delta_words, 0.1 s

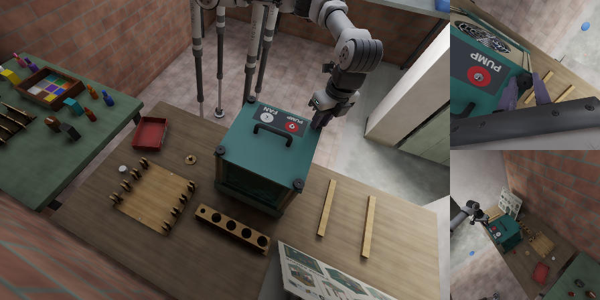R 298 499 424, 0 100 0, 94 0 33, 26. Base. Camera 748, 3 84 54, 100 -3 0

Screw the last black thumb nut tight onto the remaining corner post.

R cw 8 close 6
